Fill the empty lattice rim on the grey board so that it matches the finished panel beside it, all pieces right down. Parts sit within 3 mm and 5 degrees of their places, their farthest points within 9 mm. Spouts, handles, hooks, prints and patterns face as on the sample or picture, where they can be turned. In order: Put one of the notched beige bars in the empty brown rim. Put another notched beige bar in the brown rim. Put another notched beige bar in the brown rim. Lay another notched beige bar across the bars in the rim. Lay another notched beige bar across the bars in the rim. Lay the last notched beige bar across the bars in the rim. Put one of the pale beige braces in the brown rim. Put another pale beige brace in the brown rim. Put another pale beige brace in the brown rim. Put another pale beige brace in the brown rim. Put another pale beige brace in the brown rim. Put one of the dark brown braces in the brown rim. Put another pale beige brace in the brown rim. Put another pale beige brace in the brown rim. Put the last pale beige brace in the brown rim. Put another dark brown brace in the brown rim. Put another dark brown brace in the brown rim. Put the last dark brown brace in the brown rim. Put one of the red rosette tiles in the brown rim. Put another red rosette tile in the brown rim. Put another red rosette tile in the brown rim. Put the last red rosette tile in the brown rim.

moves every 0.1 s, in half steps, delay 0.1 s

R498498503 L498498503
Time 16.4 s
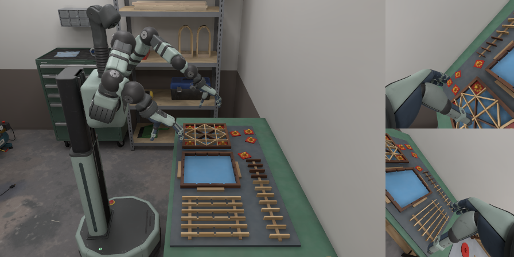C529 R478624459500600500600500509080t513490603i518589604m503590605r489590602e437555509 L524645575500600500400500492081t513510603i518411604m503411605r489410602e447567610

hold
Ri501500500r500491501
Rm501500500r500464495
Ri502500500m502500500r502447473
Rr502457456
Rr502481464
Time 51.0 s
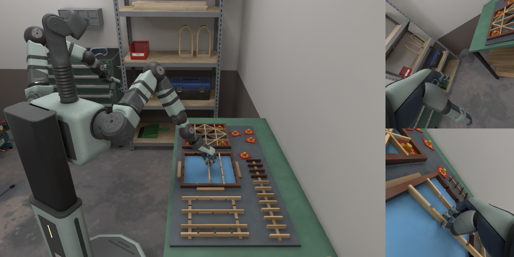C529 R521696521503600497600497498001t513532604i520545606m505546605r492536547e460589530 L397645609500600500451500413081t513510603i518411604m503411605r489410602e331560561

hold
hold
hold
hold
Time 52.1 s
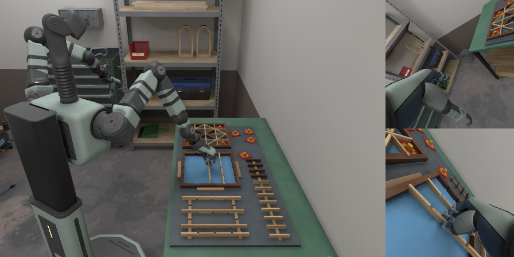C529 R521696521502600497600498499001t513532605i521545606m505546605r492536547e461589530 L397645609500600500451500413081t513510603i518411604m503411605r489410602e331560561

R498504499
R498504499
hold
hold
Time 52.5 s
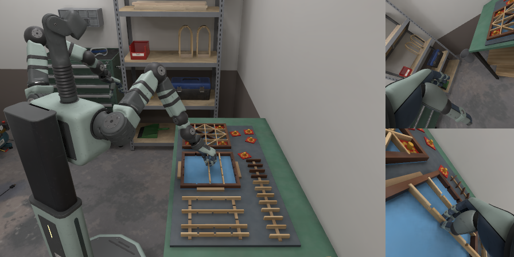C529 R521697521502600497600498499001t513532605i521545606m505546605r492536547e462590530 L397645609500600500451500413081t513510603i518411604m503411605r489410602e331560561

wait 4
R498498499
R498496499
R498494499
R500492497i496490496m500495498
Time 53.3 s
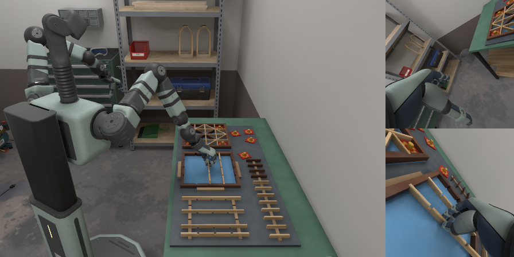C529 R521697521502600497600498499001t513532605i521545606m505546605r492536547e462589530 L397645609500600500451500413081t513510603i518411604m503411605r489410602e331560561

R498494499
R498496499
R498496499499500502500
hold
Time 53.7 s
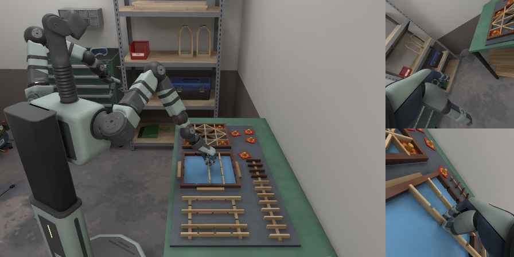C529 R521696521502600497600498499001t513532605i520545606m506546605r492536547e461589530 L397645609500600500451500413081t513510603i518411604m503411605r489410602e331560561

hold
hold
R498498499
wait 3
R498500499500498500500
R498502499
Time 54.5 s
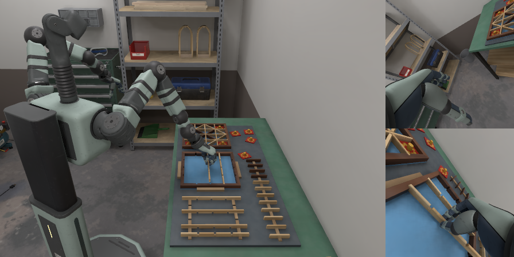C529 R521696521502600496600498499001t513532605i520545606m506546605r492536547e461588529 L397645609500600500451500413081t513510603i518411604m503411605r489410602e331560561

R500504497
R500504497
R500504497
R500504497
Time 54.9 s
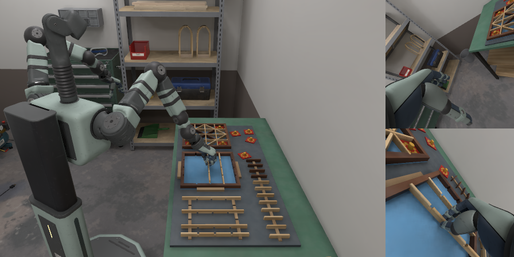C529 R521697521502600496600498500001t513532605i520545606m506546605r492536547e462589530 L397645609500600500451500413081t513510603i518411604m503411605r489410602e331560561

hold
hold
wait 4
R498496499
R498494499
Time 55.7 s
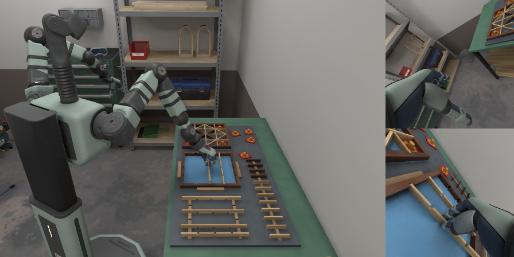C529 R521697521502600496600498500001t513532605i520545606m506546605r492536547e462589530 L397645609500600500451500413081t513510603i518411604m503411605r489410602e331560561

R498494499
R498494499
hold
R498496499
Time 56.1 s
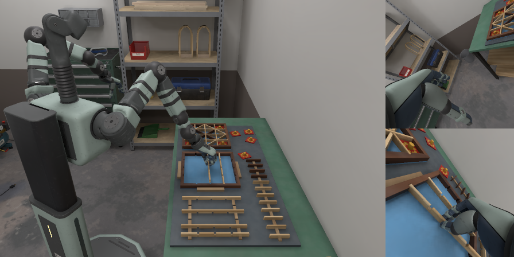C529 R521696521502600496600498500001t513532605i520545606m506546605r492536547e462589530 L397645609500600500451500413081t513510603i518411604m503411605r489410602e331560561

hold
R497498500500498497500
hold
R498498499500500500500
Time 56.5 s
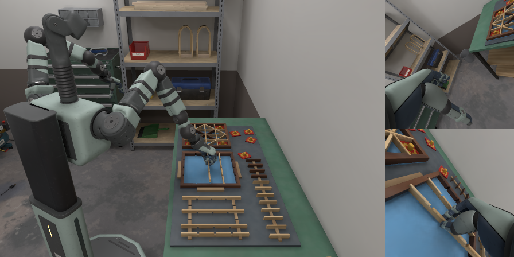C529 R521696521503600496600497501001t513532605i520545606m506546605r492536547e461589530 L397645609500600500451500413081t513510603i518411604m503411605r489410602e331560561

hold
hold
hold
Ri498491496m499495498
hold
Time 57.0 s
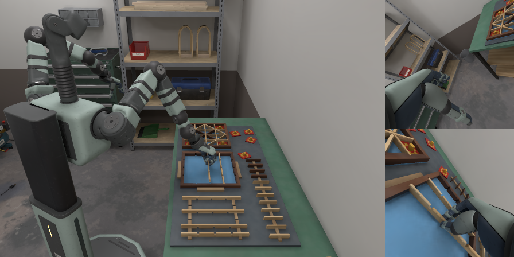C529 R521696521502600496600498500001t513532605i520545606m506546605r492536547e461588530 L397645609500600500451500413081t513510603i518411604m503411605r489410602e331560561

hold
R500500497500498500500
hold
R501502498
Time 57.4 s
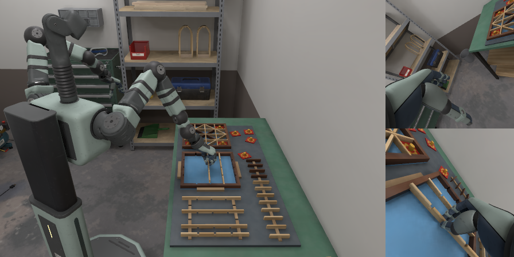C529 R521696521502600496600498501001t513532605i520546606m506546605r492536547e461588530 L397645609500600500451500413081t513510603i518411604m503411605r489410602e331560561

R500502500
R498504499
R497504498
R498504496
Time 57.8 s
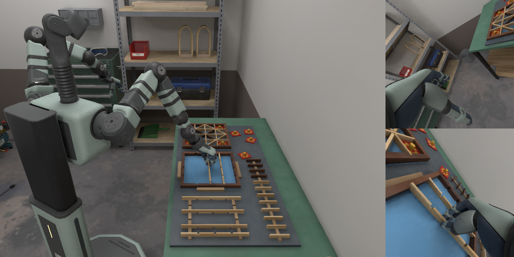C529 R521697521502600496600498501001t513532605i520546606m506546605r492536547e462589530 L397645609500600500451500413081t513510603i518411604m503411605r489410602e331560561

hold
hold
hold
hold
